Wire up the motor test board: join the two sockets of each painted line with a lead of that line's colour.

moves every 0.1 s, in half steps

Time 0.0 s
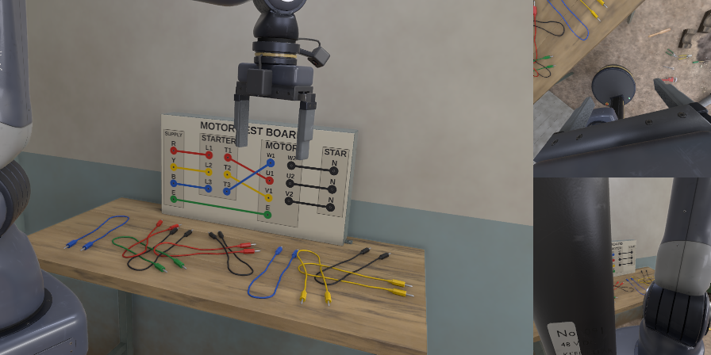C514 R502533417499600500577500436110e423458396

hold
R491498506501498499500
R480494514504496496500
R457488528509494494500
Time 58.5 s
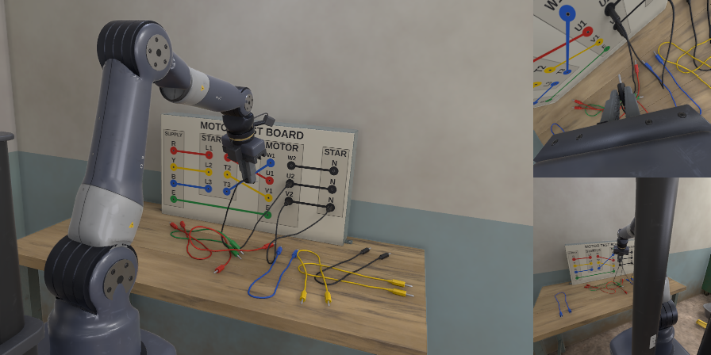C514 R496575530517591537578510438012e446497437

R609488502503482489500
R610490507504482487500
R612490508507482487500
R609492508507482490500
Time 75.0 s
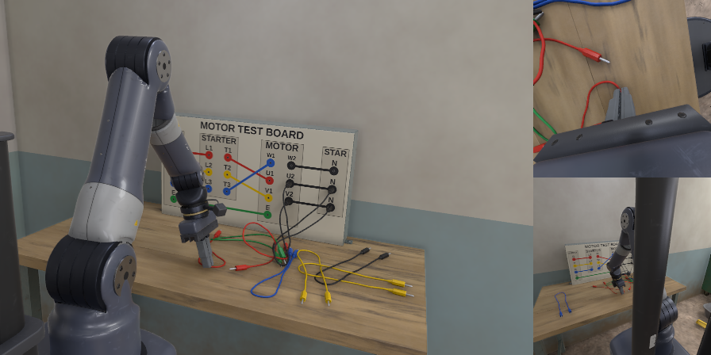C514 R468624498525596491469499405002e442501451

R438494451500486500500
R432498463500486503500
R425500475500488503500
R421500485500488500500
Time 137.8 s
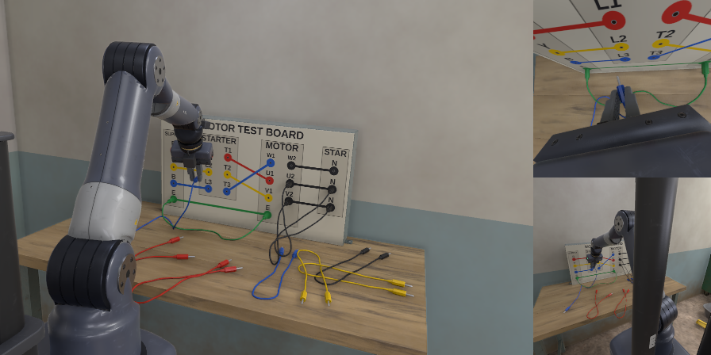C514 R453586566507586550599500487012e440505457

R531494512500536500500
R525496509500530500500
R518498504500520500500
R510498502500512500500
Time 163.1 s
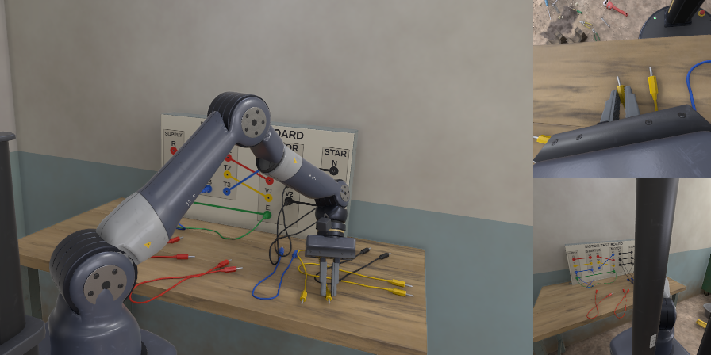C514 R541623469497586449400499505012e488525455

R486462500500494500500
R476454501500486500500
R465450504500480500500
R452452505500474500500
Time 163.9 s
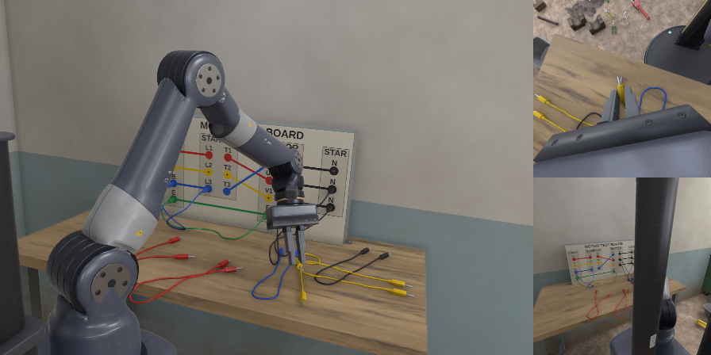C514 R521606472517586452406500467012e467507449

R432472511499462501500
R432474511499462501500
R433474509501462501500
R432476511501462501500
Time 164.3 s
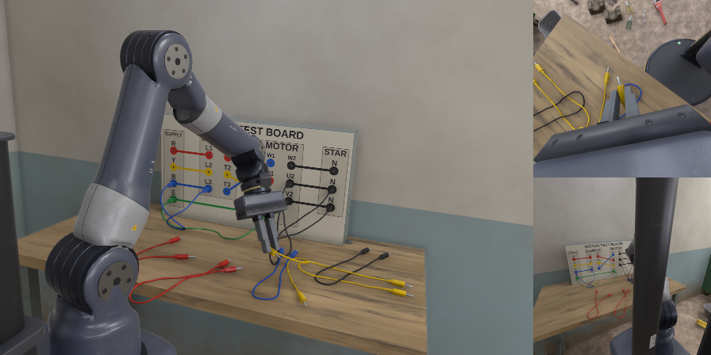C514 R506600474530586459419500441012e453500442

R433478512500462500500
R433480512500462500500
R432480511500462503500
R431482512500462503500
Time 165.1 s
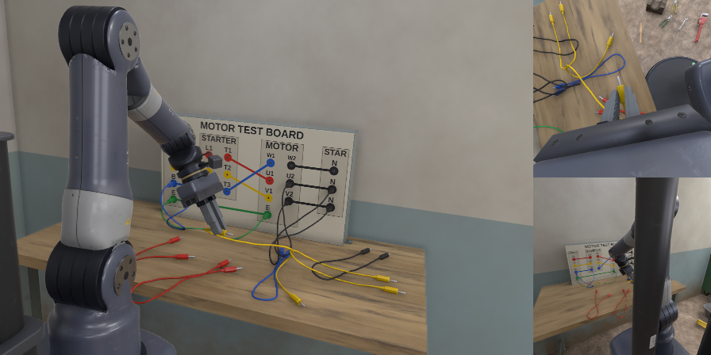C514 R478593481547586482465500406012e436494425

R457484539500462500500
R467482552500462500500
R475476563500462500500
R485474568500462500500
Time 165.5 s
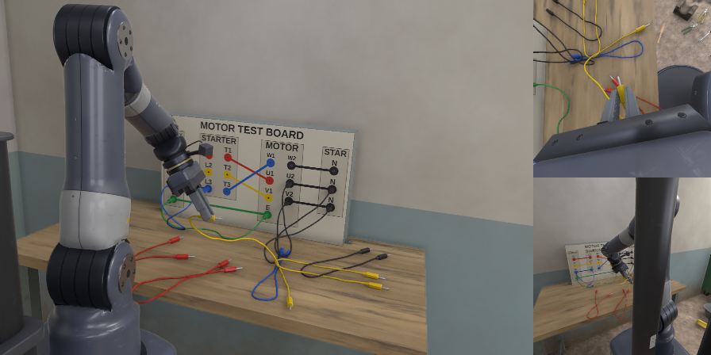C514 R471588494551586496493499400012e435493423

R489474572500462500500
R491474576501462499500
R489474578501462499500
R489476578501460499500
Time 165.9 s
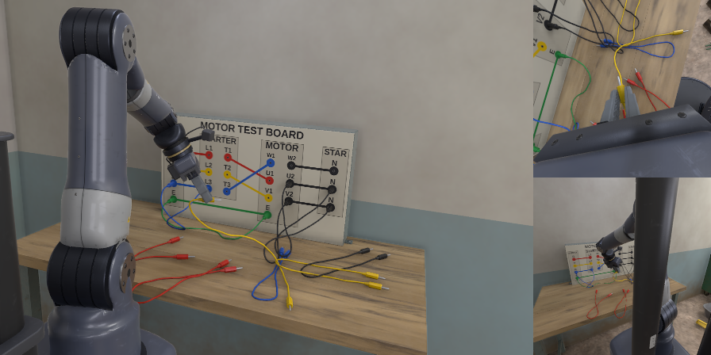C514 R468583510550586511522499403012e435494428

R489478575501462499500
R488478573501462499500
R488478573501462499500
R487478575501462499500
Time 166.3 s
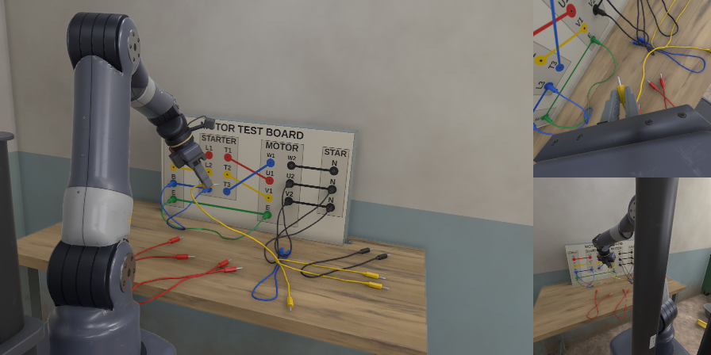C514 R466578527546585525550499413012e435495433

R487480575501462499500
R487482575501462499500
R488484573503462500500
R487484575503462500500
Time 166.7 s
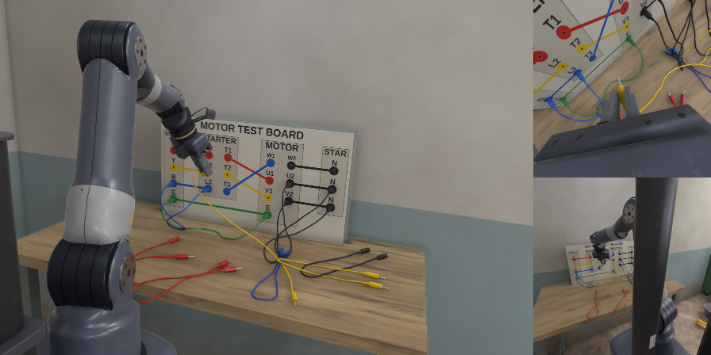C514 R463575544537585538572499431012e436497441

R485486573501462499500
R487488572501462499500
R487490569503462500500
R487492561501468501500
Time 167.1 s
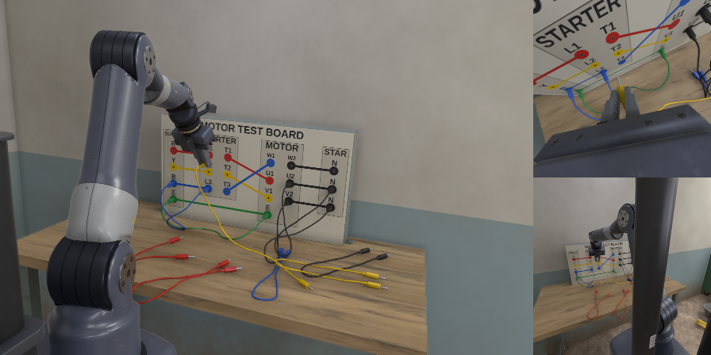C514 R460573560525584547589500454012e437500449

R490492552500472500500
R494494537501480499500
R494496523503486500500
R497498511501492501500
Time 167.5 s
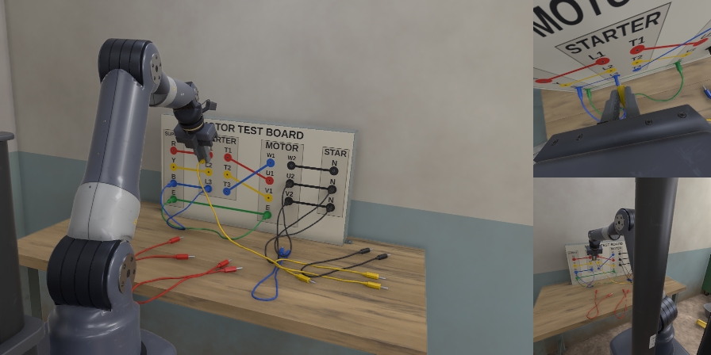C514 R458572568518584551594500466012e438503455

hold
hold
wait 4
R501498496
hold
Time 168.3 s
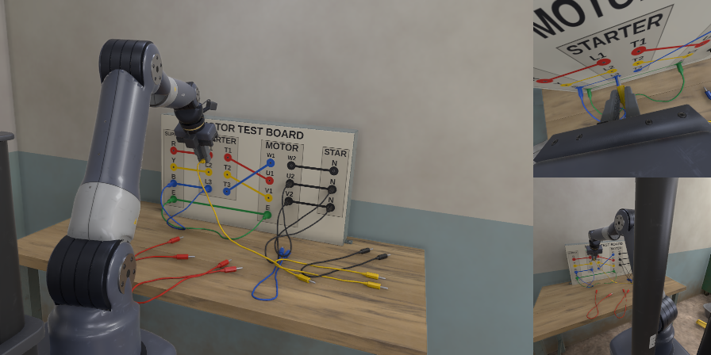C514 R458572568518584551594500467012e439504456

hold
hold
R497512503
R494526508
R489544517
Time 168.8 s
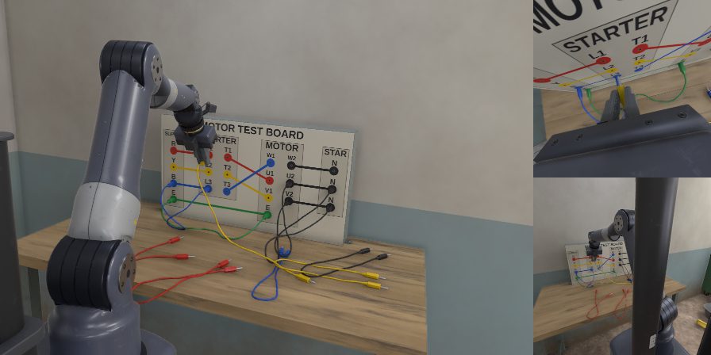C514 R457575569518584551594500467012e439504457

R487554521
R493546524
R500526523
R504512521
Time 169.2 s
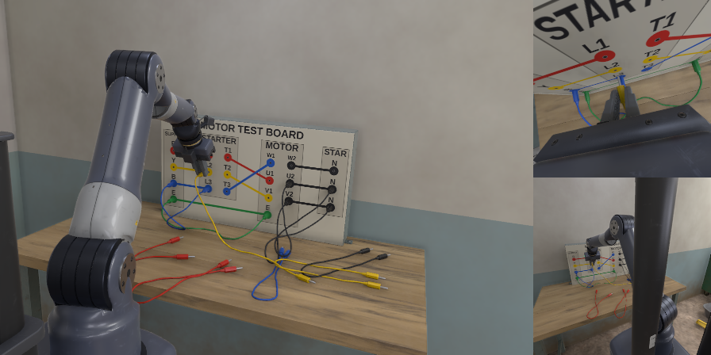C514 R456584574518584551594500467012e438509464

R505502517
R506498514
R504496507
R503498503
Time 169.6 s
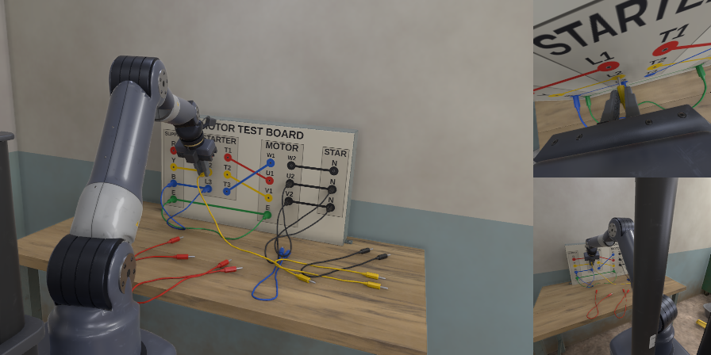C514 R456585577518584551594500467012e439511467

hold
hold
hold
R507498513501500499500
R511500526503500497500
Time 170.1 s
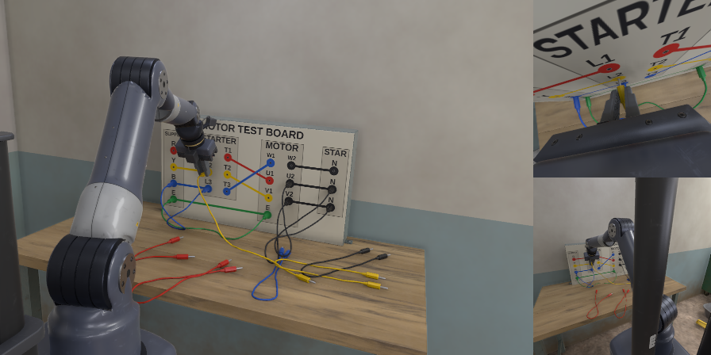C514 R457585578518584551594500467012e439511468

R514500534506500497500
R512500533
R512500533
R511500526506500500500
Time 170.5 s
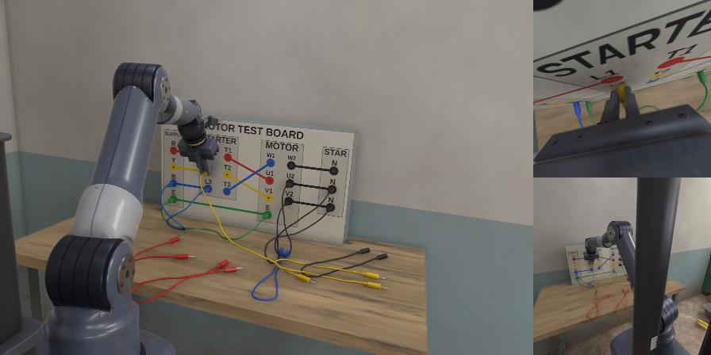C514 R458585581518585550594499467012e440514471

hold
R510500521509500497500
R506500511507500499500
R501500501506500500500
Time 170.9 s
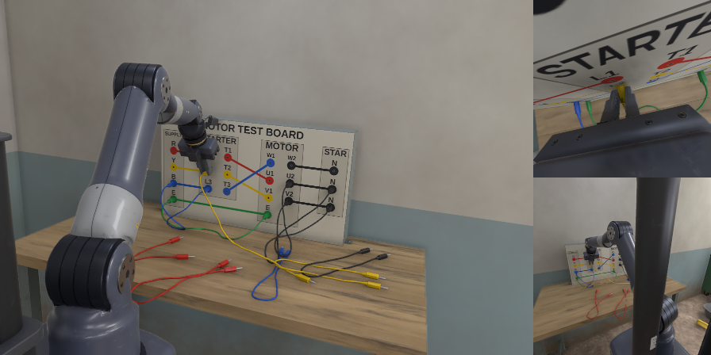C514 R458585581518585550594500467012e440514471

R501498499504500499500
hold
hold
R501498499501500499516
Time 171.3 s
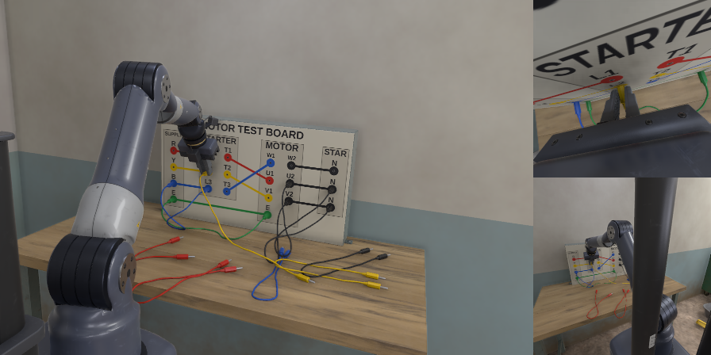C514 R458585581518584551594500467012e440513470

hold
R499490493
R497480486
R497470477501502501500
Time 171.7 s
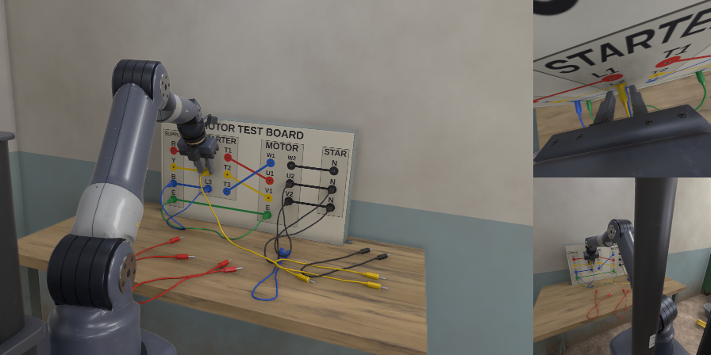C514 R457583580518584551594499467028e439512468

R499464470500506500500
R510466462500512500500
R522476456499520501500
R534488452499530501500
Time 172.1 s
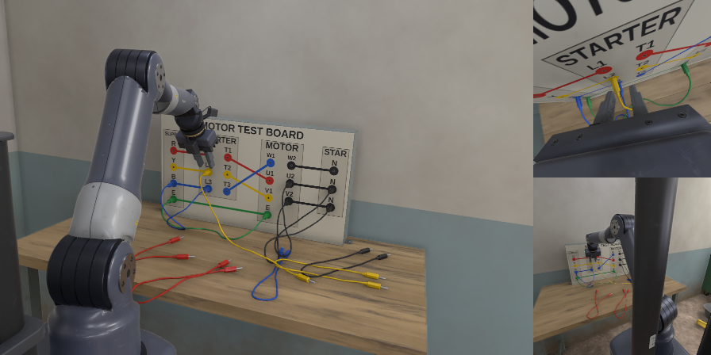C514 R459577573523584549591500459028e439507462

R540498449500534500500
R544502448500536500500
R544502448499536501500
R544502445499538501500
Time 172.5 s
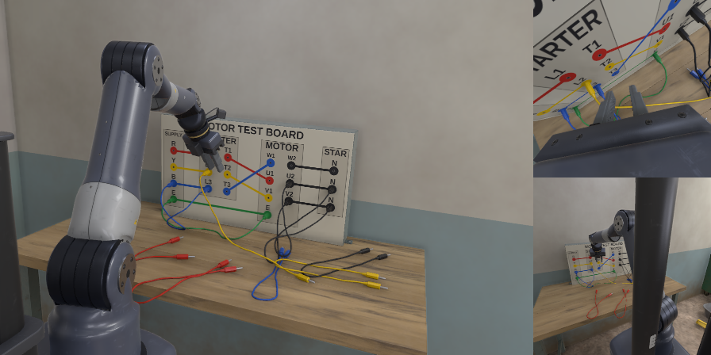C514 R468577562534585541577500436028e439504456

R544502445499538501500
R544504445500536500500
R544504445499536499500
R542504445499538501500
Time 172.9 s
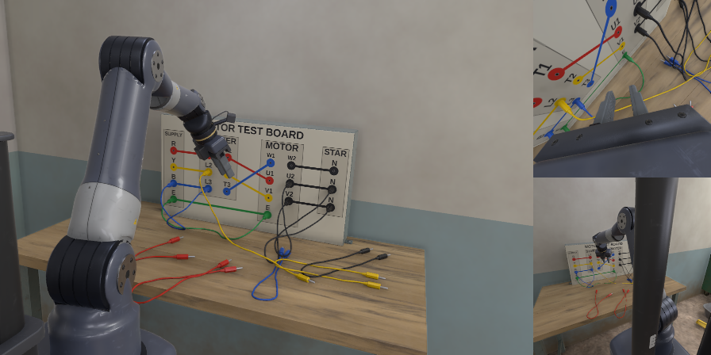C514 R478578550544585530556500417028e440502453

R540506447499538501500
R543508444499538501500
R542510445499536501500
R542508445500536500500
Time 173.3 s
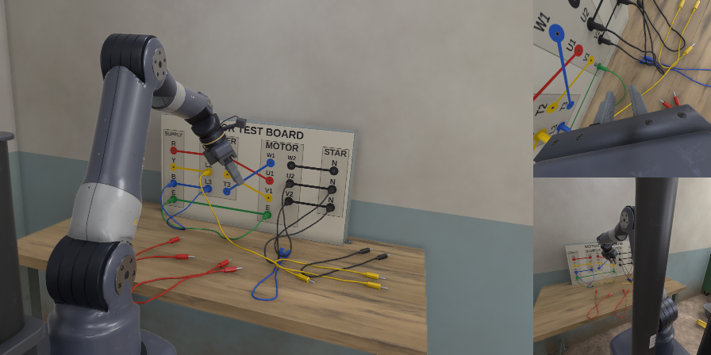C514 R487580538549585516531500405028e442501451

R542510445500536500500
R540512447499536501500
R540514447499538501500
R539516448500536500500
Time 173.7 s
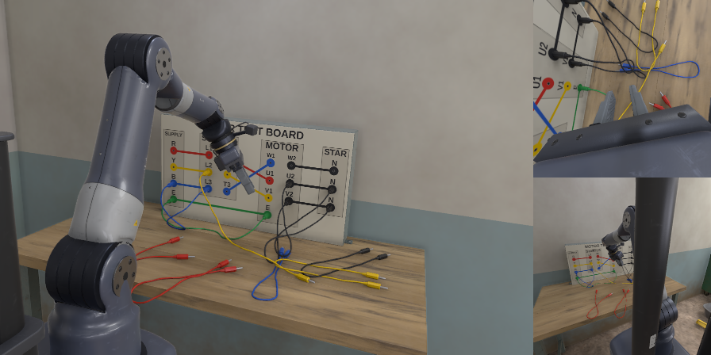C514 R496582527551586501503499400028e444501450

R542518448500536500500
R540520449499536501500
R539520451499536501500
R539522451500538500500
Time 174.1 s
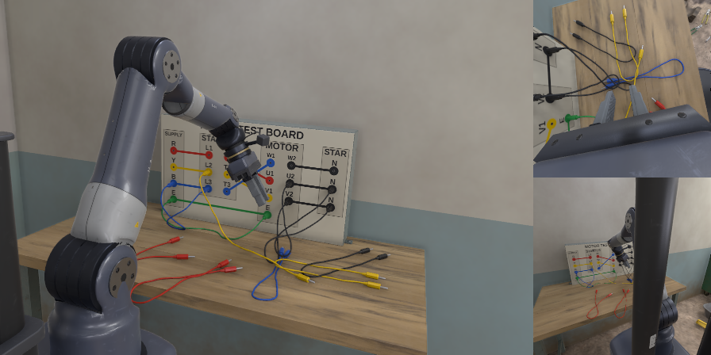C514 R504587516549586487476499403028e448502451

R540526452501536501500
R540530452501536501500
R540528455500536500500
R537530458500534500500
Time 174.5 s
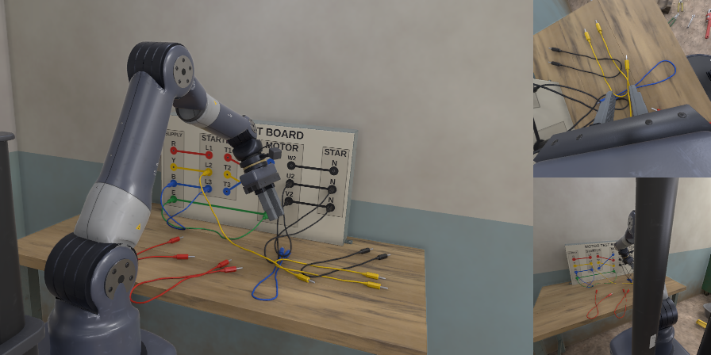C514 R513593506543586474450499413028e454504453

R534530464500532500500
R526522472500524500500
R516514482500514500500
R507506490500506500500
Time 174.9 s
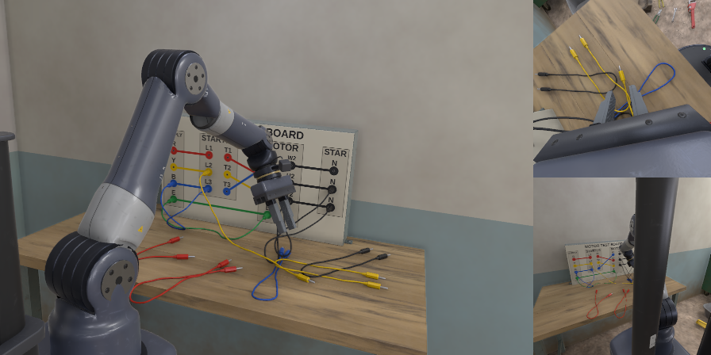C514 R519598500538586467435499424028e459507455

R501502496500502500500
hold
hold
hold
R510508496501496501500
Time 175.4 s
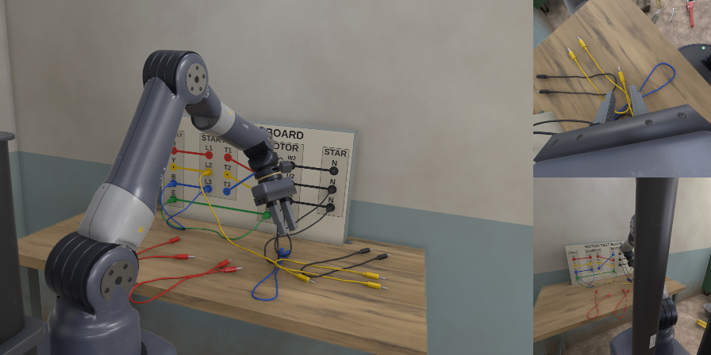C514 R519599499538586467434499424028e459507455

R524522493504488504500
R543540489506480509500
R558550488508474511500
R565558486510470513500
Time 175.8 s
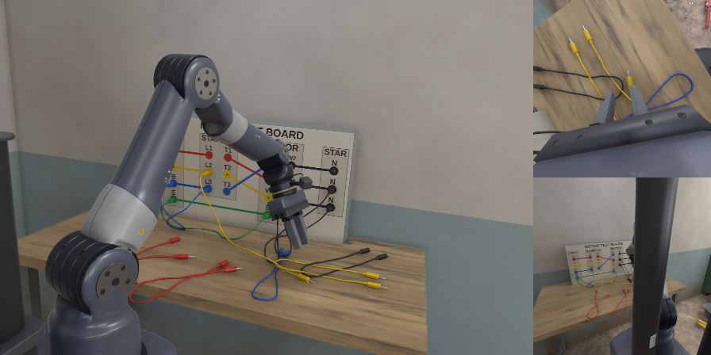C514 R529608497536591477448499415028e464509454

R562560484510468513500
R551554486507474510500
R538550490504482507500
R520542495501490504500
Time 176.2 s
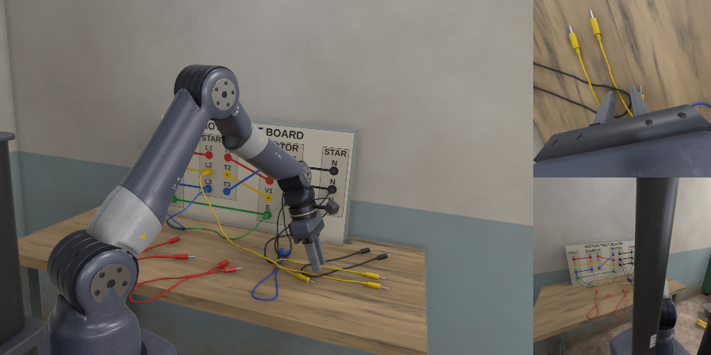C514 R539620495532594487463499407028e473513454

R507536496
R500524500
R499514501
R499506499
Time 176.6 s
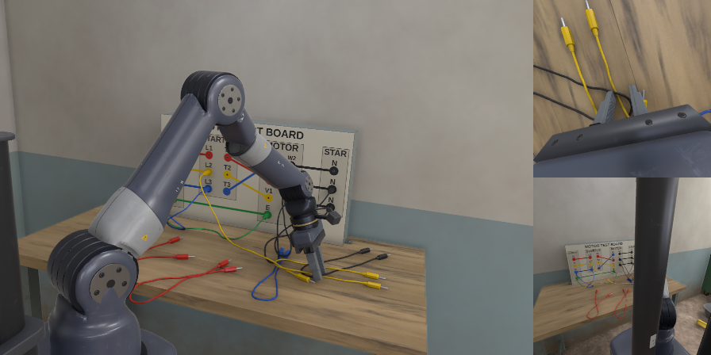C514 R540625495531594487464499407028e476515456

hold
hold
R499500499500500500472
hold
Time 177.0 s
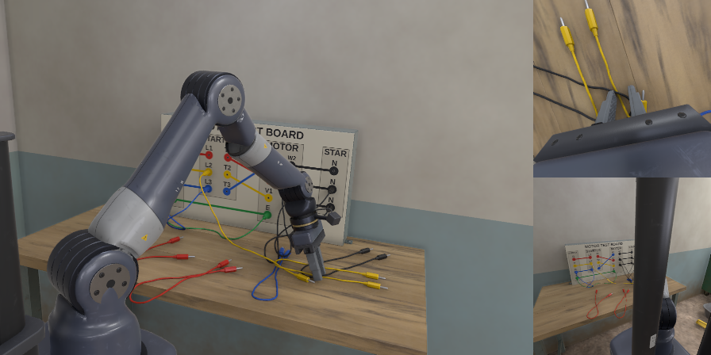C514 R540625494532594487464499407019e476515456

hold
hold
hold
hold
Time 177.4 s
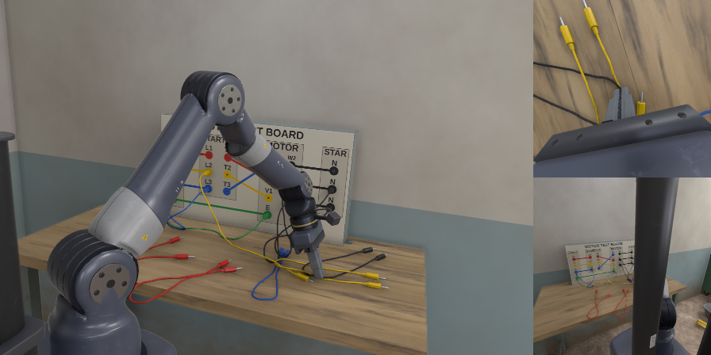C514 R540626494532594487464499407002e476515456

hold
hold
R500492497
R501484493
